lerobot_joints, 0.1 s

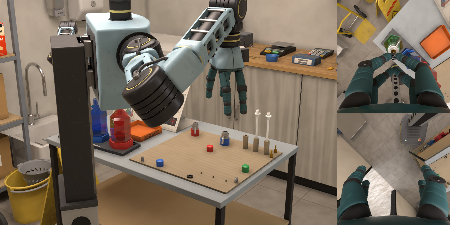R joints 107 104 -70 142 -62 115 134, 241 -339 485, 0 0 -100, 0 100 0, 112, tips 19 -66 131, 19 66 131, -19 66 131, -19 -66 131. L joints -54 33 96 76 53 -100 95, -65 725 287, 1 9 -100, 99 -13 0, 6, tips 18 11 131, 19 -11 132, -19 -6 130, -19 6 130. Torso joints 859. Base. Camera -156 -1362 839, 23 92 -33, 97 -25 -1
{"right_j1.pos": 107.5, "right_j2.pos": 104.0, "right_j3.pos": -70.3, "right_j4.pos": 142.2, "right_j5.pos": -61.9, "right_j6.pos": 115.0, "right_j7.pos": 133.9, "right_grip.pos": 100, "right_thumb_x.pos": 18.6, "right_thumb_y.pos": -65.9, "right_thumb_z.pos": 131.1, "right_index_x.pos": 18.6, "right_index_y.pos": 65.7, "right_index_z.pos": 131.2, "right_middle_x.pos": -18.6, "right_middle_y.pos": 65.7, "right_middle_z.pos": 131.2, "right_ring_x.pos": -18.6, "right_ring_y.pos": -65.7, "right_ring_z.pos": 131.2, "left_j1.pos": -54.5, "left_j2.pos": 32.6, "left_j3.pos": 95.5, "left_j4.pos": 75.9, "left_j5.pos": 53.3, "left_j6.pos": -99.6, "left_j7.pos": 94.6, "left_grip.pos": 6, "left_thumb_x.pos": 18.3, "left_thumb_y.pos": 11.2, "left_thumb_z.pos": 130.8, "left_index_x.pos": 18.6, "left_index_y.pos": -11.4, "left_index_z.pos": 131.6, "left_middle_x.pos": -18.6, "left_middle_y.pos": -5.8, "left_middle_z.pos": 129.9, "left_ring_x.pos": -18.6, "left_ring_y.pos": 5.9, "left_ring_z.pos": 129.9, "t1.pos": 859.2, "forward.pos": 0.0, "left.pos": 0.0, "turn_left.pos": 0.0}

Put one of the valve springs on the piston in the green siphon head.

{"right_j1.pos": 107.5, "right_j2.pos": 104.0, "right_j3.pos": -70.3, "right_j4.pos": 142.2, "right_j5.pos": -61.9, "right_j6.pos": 115.0, "right_j7.pos": 133.9, "right_grip.pos": 100, "right_thumb_x.pos": 18.6, "right_thumb_y.pos": -65.8, "right_thumb_z.pos": 131.2, "right_index_x.pos": 18.6, "right_index_y.pos": 65.7, "right_index_z.pos": 131.2, "right_middle_x.pos": -18.6, "right_middle_y.pos": 65.7, "right_middle_z.pos": 131.2, "right_ring_x.pos": -18.6, "right_ring_y.pos": -65.7, "right_ring_z.pos": 131.2, "left_j1.pos": -54.2, "left_j2.pos": 32.7, "left_j3.pos": 95.2, "left_j4.pos": 75.5, "left_j5.pos": 53.0, "left_j6.pos": -99.1, "left_j7.pos": 94.5, "left_grip.pos": 0, "left_thumb_x.pos": 18.3, "left_thumb_y.pos": 3.0, "left_thumb_z.pos": 127.2, "left_index_x.pos": 18.6, "left_index_y.pos": 2.1, "left_index_z.pos": 125.7, "left_middle_x.pos": -18.6, "left_middle_y.pos": 2.8, "left_middle_z.pos": 125.7, "left_ring_x.pos": -18.6, "left_ring_y.pos": -2.7, "left_ring_z.pos": 125.6, "t1.pos": 859.2, "forward.pos": 0.1, "left.pos": 0.2, "turn_left.pos": 0.0}
